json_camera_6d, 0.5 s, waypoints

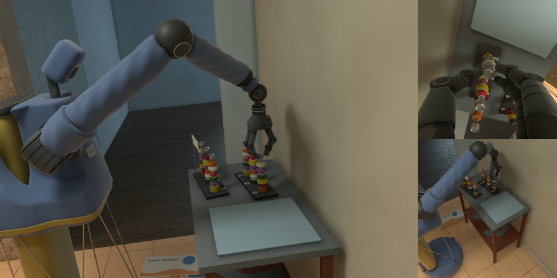R 227 60 1496, 10 95 30, -92 20 -33, 29, tips 0 -26 176, 15 25 178, -15 25 178. Base. Camera 736, -9 -95 -31
{"arm": {"position": [0.227, 0.060, 1.496], "rotation": [0.371, 0.243, -0.896, -0.923, 0.197, -0.329], "gripper": 0.029, "thumb": [0.000, -0.026, 0.176], "index": [0.015, 0.025, 0.178], "middle": [-0.015, 0.025, 0.178]}, "base": [0.000, 0.000, 0.000]}

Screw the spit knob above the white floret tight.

{"arm": {"position": [0.226, 0.058, 1.497], "rotation": [0.988, -0.060, -0.139, -0.114, 0.310, -0.944], "gripper": 0.029, "thumb": [0.000, -0.026, 0.176], "index": [0.015, 0.025, 0.178], "middle": [-0.015, 0.025, 0.178]}, "base": [0.000, 0.000, 0.000]}
